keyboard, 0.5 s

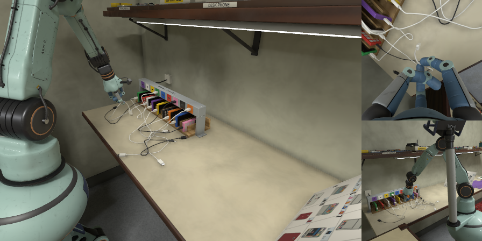R -300 402 974, 21 94 27, -61 34 -72, 13, tips 0 29 103, 7 0 143, -7 0 143. Base. Camera 536, 0 46 89, 100 -1 0

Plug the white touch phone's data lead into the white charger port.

> x13
